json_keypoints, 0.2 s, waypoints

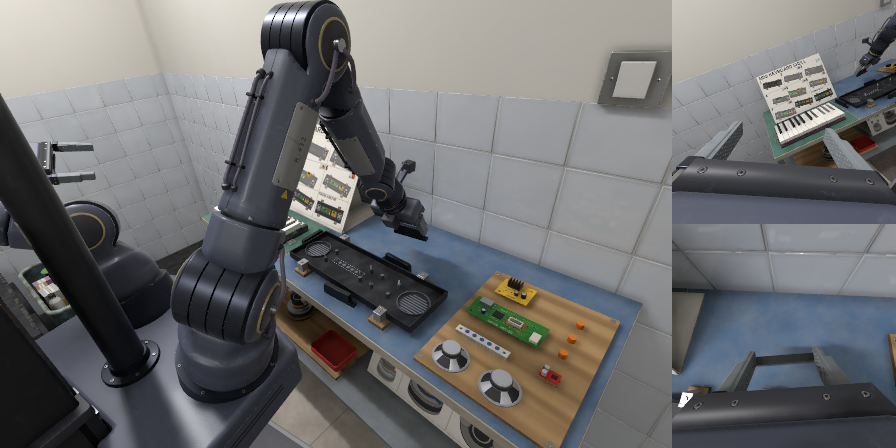R 563 -246 83, 58 -6 -82, -9 -100 0, 75. L 216 487 296, 87 -44 -22, -49 -78 -38, 110. Base. Camera -138 -533 546, 70 51 -51, 54 -84 -10
{"right": {"points": [494.1, -239.4, 180.4, 567.6, -198.7, 82.4, 558.7, -293.7, 82.7]}, "left": {"points": [111.7, 539.7, 322.2, 184.2, 435.7, 271.8, 248.1, 537.8, 320.8]}, "base": [0.0, 0.0, 0.000]}

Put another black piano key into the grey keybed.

{"right": {"points": [490.1, -182.1, 181.3, 553.3, -130.7, 83.2, 564.6, -215.9, 83.5]}, "left": {"points": [111.8, 539.5, 322.3, 184.4, 435.5, 271.9, 248.3, 537.5, 321.1]}, "base": [0.4, 0.9, 0.000]}
